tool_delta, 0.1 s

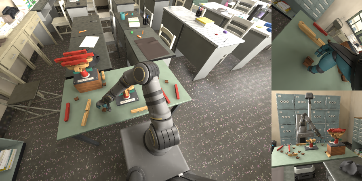R -259 716 337, 0 100 1, -99 0 12, 45, tips 13 10 104, 18 68 105, 3 68 105. Base. Head -17 55. Camera 767, 0 82 58, 100 0 0

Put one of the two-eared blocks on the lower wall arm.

R500500519500500500499t500500500i500500500m500500500 B500500500
